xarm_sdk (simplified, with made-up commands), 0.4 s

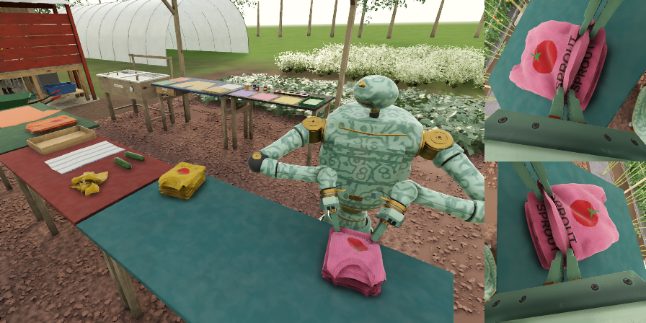R 435 -65 86, 57 38 -73, 81 -12 57, 7. L 436 63 86, 58 -39 -72, -81 -14 -57, 7. Base. Camera 1249 -107 786, -81 -35 -48, -39 92 -2
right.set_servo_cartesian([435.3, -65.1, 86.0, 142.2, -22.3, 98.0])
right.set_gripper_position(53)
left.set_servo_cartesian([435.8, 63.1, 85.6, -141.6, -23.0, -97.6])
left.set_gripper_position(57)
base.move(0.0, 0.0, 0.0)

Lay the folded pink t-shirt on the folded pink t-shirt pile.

right.set_servo_cartesian([431.7, -65.0, 84.9, 142.4, -22.3, 97.9])
right.set_gripper_position(44)
left.set_servo_cartesian([432.3, 63.7, 83.8, -142.0, -22.9, -97.4])
left.set_gripper_position(45)
base.move(-0.1, 0.1, 0.0)
